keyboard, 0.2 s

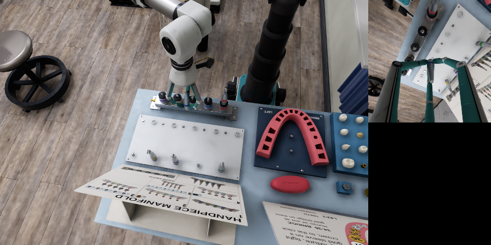R -48 742 446, -1 100 -4, -20 -4 -98, 14, tips 0 -12 199, 14 8 199, -11 7 199. Base. Camera 868, -7 89 45, 100 8 0

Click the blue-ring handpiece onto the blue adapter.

> d40 f3 w26 x14
